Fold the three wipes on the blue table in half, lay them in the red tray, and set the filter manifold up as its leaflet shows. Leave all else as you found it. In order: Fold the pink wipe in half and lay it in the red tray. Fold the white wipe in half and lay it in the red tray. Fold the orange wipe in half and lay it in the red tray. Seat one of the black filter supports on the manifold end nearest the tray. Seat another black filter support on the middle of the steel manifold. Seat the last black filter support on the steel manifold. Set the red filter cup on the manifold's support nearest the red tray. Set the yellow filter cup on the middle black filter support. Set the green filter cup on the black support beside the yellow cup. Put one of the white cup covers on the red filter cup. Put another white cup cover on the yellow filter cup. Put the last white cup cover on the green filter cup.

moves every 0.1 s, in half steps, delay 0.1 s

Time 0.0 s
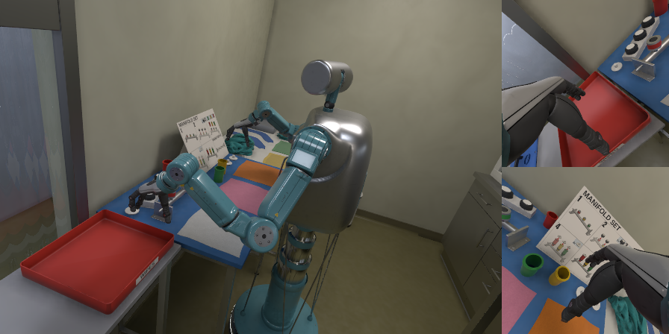C524 R509630612500600500408500538096t515488623i521606624m504606625e589615633 L448636440500600500592500462096t515512623i521394624m504394625e528626419

hold
B497497501
B488489504
B476478508
B466469512
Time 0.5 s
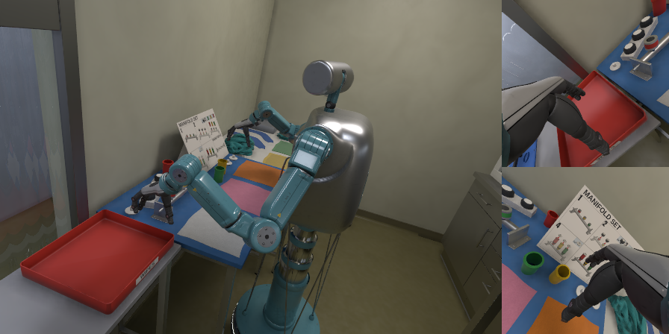C524 R514630613501600500407500537096t515488623i521606624m504606625e594615635 L454637441501600500593499463096t515512623i521394624m504394625e535626421

B461463514
B460462514
B463465513
B469471511
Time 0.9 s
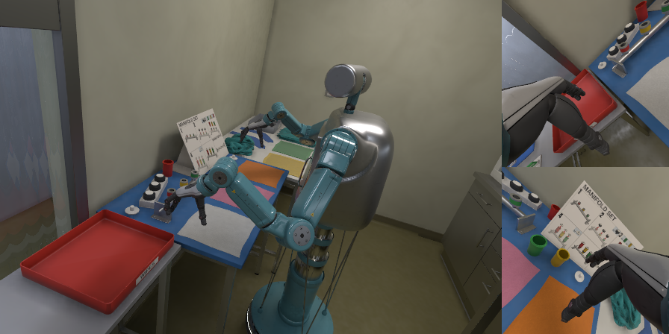C524 R532630618500600500406500533096t515488623i521606624m504606625e611615644 L480636444500600500594500467096t515512623i521394624m504394625e561626427

B479481508
B491492504
hold
hold
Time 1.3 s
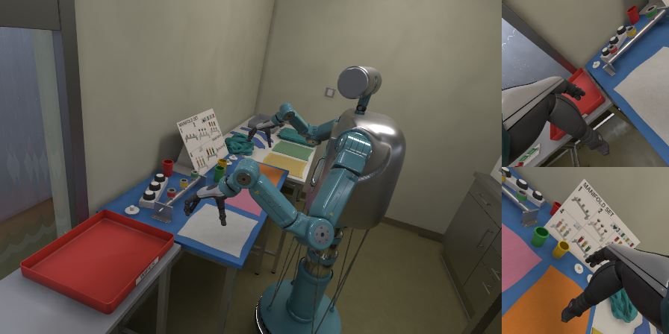C524 R538630620500600500405500532096t515488623i521606624m504606625e616615647 L488636444500600500595500468096t515512623i521394624m504394625e570627429

hold
hold
hold
hold
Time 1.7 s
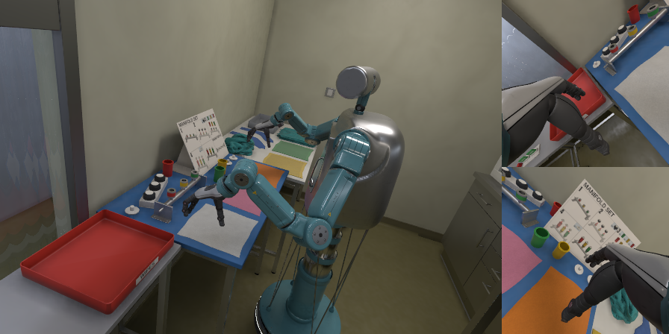C524 R537630620500600500405500532096t515488623i521606624m504606625e616615646 L488636444500600500595500468096t515512623i521394624m504394625e569626429

R499504492t500502501i500498501m500498500 L504500515t500498501i500502501m500502500
R500506483t500507501i500493501m500492500 L510500534t500493501i500507501m500508500
R499510474t500511501i500489501m500488500 L514502546t500489501i500511501m500512500
R498514472t500512501i500487500m500488500 L514504552t500488500i500513500m500512500
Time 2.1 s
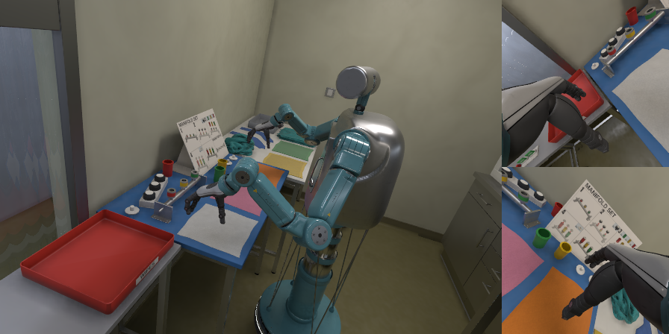C524 R537631617500600500405500532089t515495624i521598626m504599625e615617645 L489636450500600500595500468089t515505624i521402626m504401625e570628430

R498516469500502500500t500512500i500489500m500488500 L517506559500502500500t500488500i500511500m500512500
R499518467t500512500i500489500m500488500 L520506566t500488500i500511500m500512500
R497520466500502500500t500506500i500496500m500498500 L521510571t500485500i500509500m500506500
R497522463t501525498i500483499m500491499 L521512574t500498500i500501500m500501500
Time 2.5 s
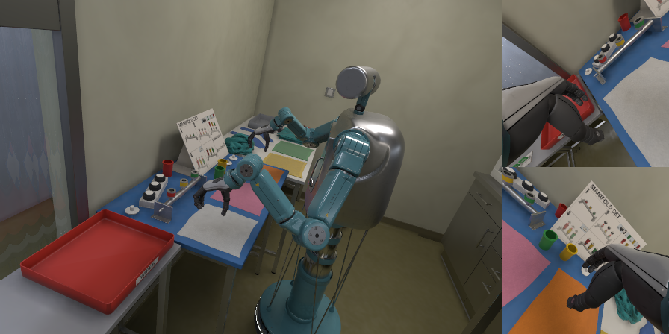C524 R537635610500600500406500533062t515508625i521585625m504586625e612620641 L493638463500600500595500467060t515490624i521416625m504415625e570631434

R497524463t500503500i500498500m500497500 L523514578501502498500t500496500i500503500m500502500
R497526463500502500500t501520497i500486499m500490499 L524516581t500502500i500501500
R498530464t499491500i500506500m500501500 L524518583i500501500
R498530464 L523520585e502524546
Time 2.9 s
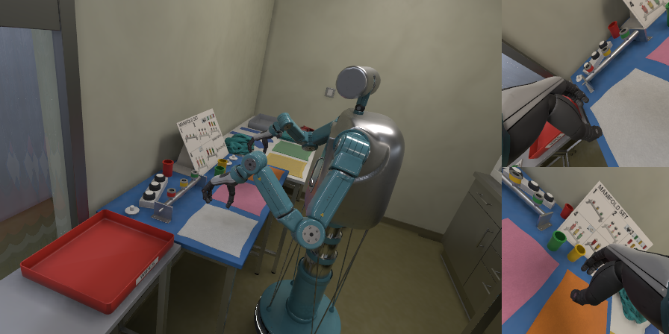C524 R536641601500600500406500534044t515520624i521577625m504581625e610624637 L499642483500600500594500467057t515489624i521417625m504416625e570635441

R497532466 L524524586500502500500e504524550
R498534469500502500500 L526526585
R499536470 L526526585502502501500
R498536472500502500500 L524526583502502501500
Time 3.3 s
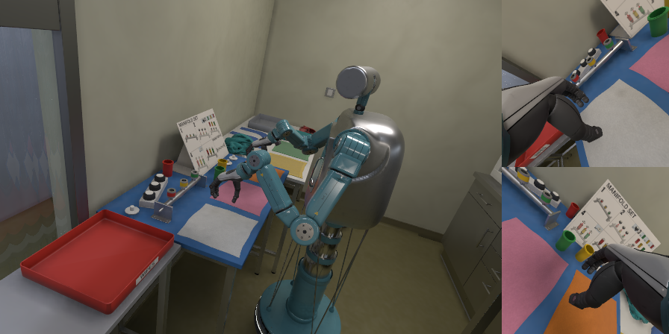C524 R536648595500600500406500535057t515511624i521583625m504583625e609627632 L504646498500600500594500466057t515489624i521417626m504417625e571639451

R499536474 L525528582
R498536479 L525530579500502500500
R498536482 L524534576
R500538483500502500500 L522538572
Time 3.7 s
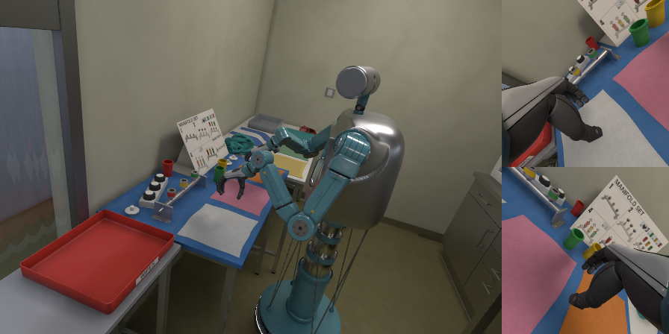C524 R535655591500600500406500535057t514511624i521583625m504583625e610631628 L509653515500600500594500465057t515489624i521417626m504417625e573643461

R499536487 L521542567
R499536487 L521542564500502500500
R500536490 L520542558e501504516
R500536490 L518542554e494500505
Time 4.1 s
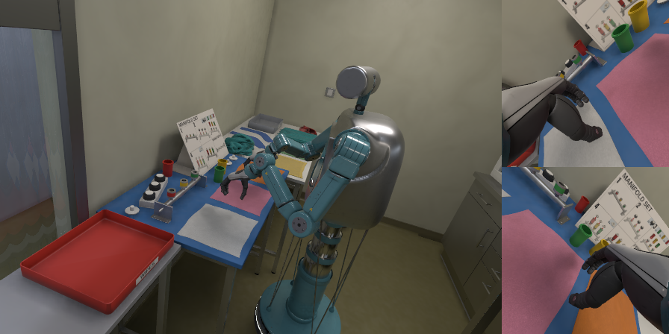C524 R535663588500600500407500536057t515511624i521583625m504583625e612633626 L513661529500600500593500464057t515489624i521417626m504417625e575644467

R500532493 L515540548e490498503
R500530493 L513534544501502498500e491496506
R500526497499502502500 L512530535e493498507
R500520497 L509526529e494498505
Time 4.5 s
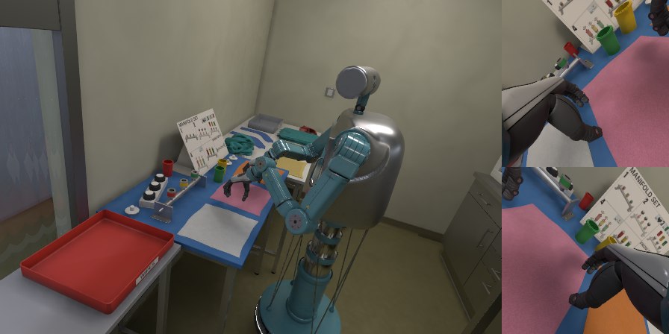C524 R535669587500600500407500537057t515511624i521583625m504583625e614635624 L516669538500600499593499463057t515489624i521417626m504417625e573644469

R500512497500500500500 L507516517e494498501
L503504507
hold
hold
R502504501 L500504500
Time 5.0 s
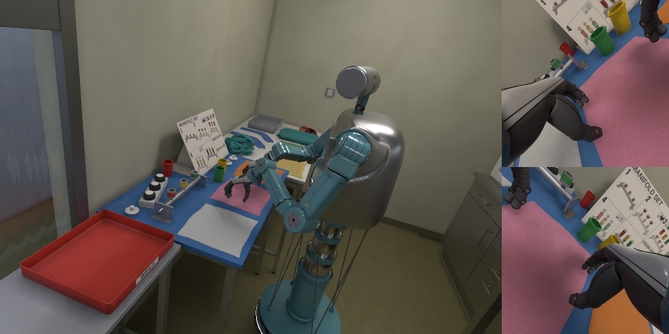C524 R535671586500600500407500537057t515511624i521583625m504583625e614635624 L517671540500600500593499463057t515489624i521417626m504417625e572644469

R502510501 L500510500
R500514500 L500516500
R500516500 L500518500
R500518500 L500518500
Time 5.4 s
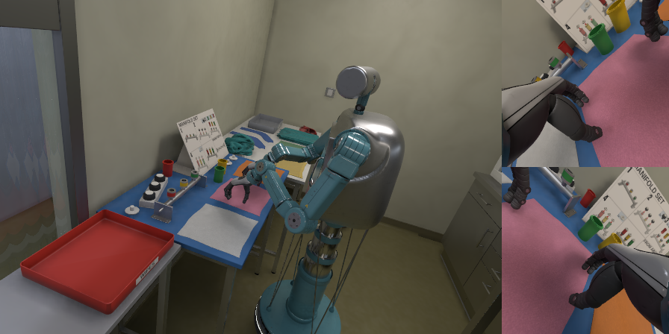C524 R535674586500600500407500537057t515511624i521583625m504583625e615635624 L517674540501600500593499463057t515489624i521417626m504417625e573644469

R500518500 L500516500
R500516500e500498503 L500516500
R500512500 L500512500
R499506502
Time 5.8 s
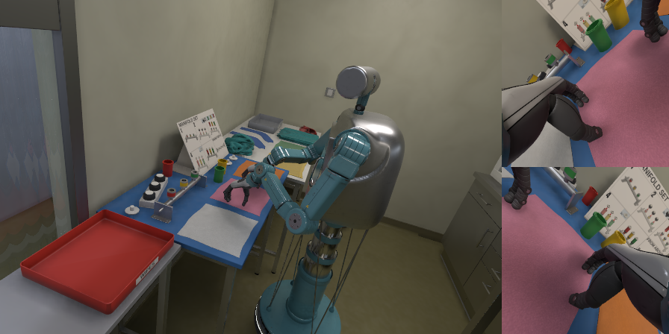C524 R535677586500600500407500537057t515511624i521583625m504583625e615635624 L517676540500600500593500463057t515489624i521417626m504417625e574644468

R500504500t501500500 L501506498500500500500
Rm500500501
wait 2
Rt501506500i500495500m500495500 Lt500495500i500505500m500505500
hold
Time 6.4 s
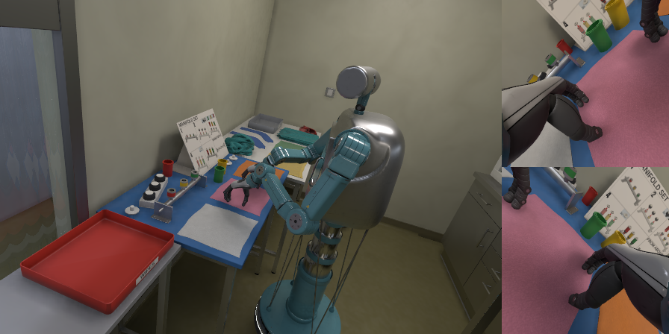C524 R535677586500600500407500537057t515511624i521583625m504582625e615635624 L517676540500600500593500463057t515489624i521417626m504417625e574644468

Rt500505500i500495500
Rt500505500i500495500m500495500 Lt500495500i500505500m500505500
Ri500495500m500495500 Li500505500m500505500
Ri500495500m500495500 Li500505500
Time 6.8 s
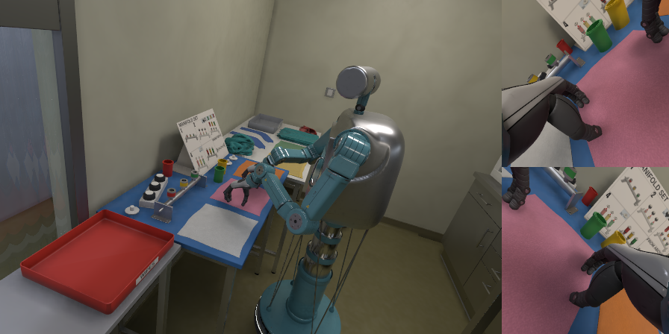C524 R535677586500600500407499537048t515515624i521576625m504580625e615635624 L516676540500600500593500463051t515487624i521422626m504420625e574644468

Rt500504500i500495500m500495500 Lt500495500i500506500m500505500
Rt500504500i500495500m500495500 Li500506500m500505500
Rt500504500i500495500m500495500 Lt500495500i500506500m500505500
Rt500505500i500495500m500500499 Lt500495500i500507499m500505500
